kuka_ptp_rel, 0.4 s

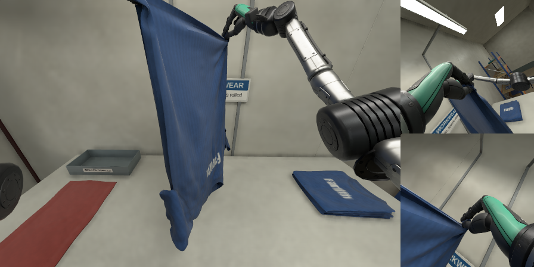R joints 103 12 -29 34 76 -37 -31, 757 -127 1540, 76 44 -47, 41 24 88, 0, tips 12 36 125, 23 44 124, 7 51 127, -10 43 56, -22 42 51. L joints 82 27 -11 92 108 -75 -11, 412 94 1539, 14 -82 -56, -10 55 -83, 0, tips 14 -40 124, 24 -49 125, 7 -49 126, -10 -43 56, -22 -42 51. Torso joints 348. Base. Head -3 24. Camera 115 3 1437, 90 -5 -44, -5 -100 1

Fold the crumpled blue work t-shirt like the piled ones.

R: PTP_REL {A1 2.02, A2 -2.87, A3 0.00, A4 -5.37, A5 0.54, A6 1.17, A7 -2.84}
L: PTP_REL {A1 -0.80, A2 0.46, A3 1.06, A4 -1.67, A5 0.99, A6 -0.96, A7 -1.78}
SET_base({forward 2.0, left 2.8, turn_left 0.70})
